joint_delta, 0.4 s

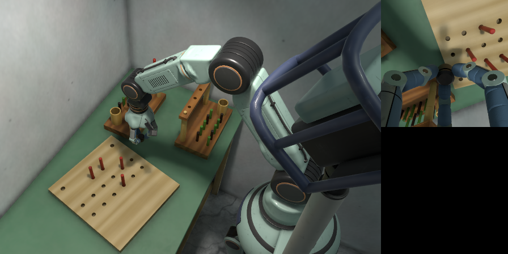R joints 3 28 99 1 47 -32, 503 -24 207, 0 0 -100, 87 49 0, 21, tips 0 -18 146, 17 10 147, -15 9 147. Torso joints 308. Camera 98 601 1207, 21 -58 -78, -90 -42 7

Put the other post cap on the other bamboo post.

R605431548506524385485t500503499i496498499m504497498
